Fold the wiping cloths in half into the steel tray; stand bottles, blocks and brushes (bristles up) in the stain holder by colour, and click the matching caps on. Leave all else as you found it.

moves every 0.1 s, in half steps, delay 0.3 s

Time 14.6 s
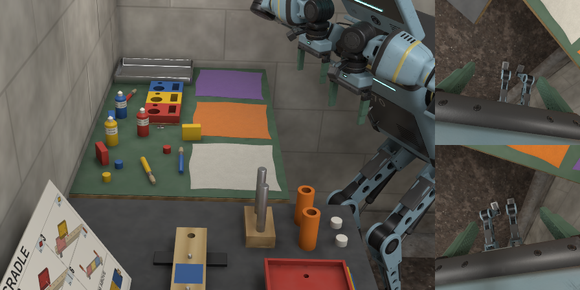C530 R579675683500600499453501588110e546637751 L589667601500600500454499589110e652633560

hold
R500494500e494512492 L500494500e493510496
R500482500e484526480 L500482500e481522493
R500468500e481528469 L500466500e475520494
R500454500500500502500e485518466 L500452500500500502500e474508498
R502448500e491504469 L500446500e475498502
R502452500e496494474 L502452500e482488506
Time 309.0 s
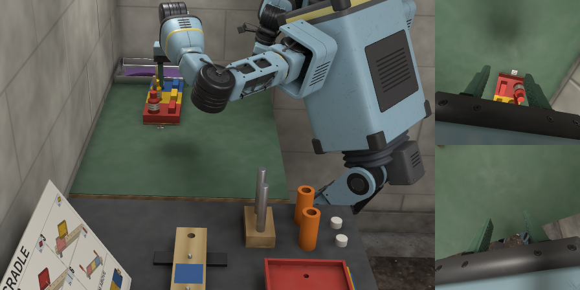C530 R532686703474597504516500599054e571637773 L469671648500600500400500501060e498643581

done
